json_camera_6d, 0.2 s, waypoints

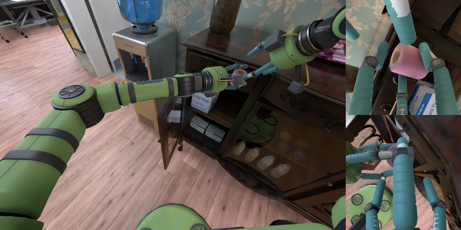R 263 -153 440, -20 5 98, 70 -70 18, 79. L 242 -144 492, 91 -23 35, 30 94 -15, 54. Camera 1301, 0 -66 -76
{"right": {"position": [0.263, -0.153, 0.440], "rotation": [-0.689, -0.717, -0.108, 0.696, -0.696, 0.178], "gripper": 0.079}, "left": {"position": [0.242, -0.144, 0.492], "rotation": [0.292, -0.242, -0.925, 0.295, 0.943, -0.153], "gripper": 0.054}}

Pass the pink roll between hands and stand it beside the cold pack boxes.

{"right": {"position": [0.251, -0.146, 0.446], "rotation": [-0.700, -0.707, -0.100, 0.681, -0.703, 0.205], "gripper": 0.079}, "left": {"position": [0.243, -0.129, 0.503], "rotation": [0.285, -0.241, -0.928, 0.267, 0.950, -0.164], "gripper": 0.050}}
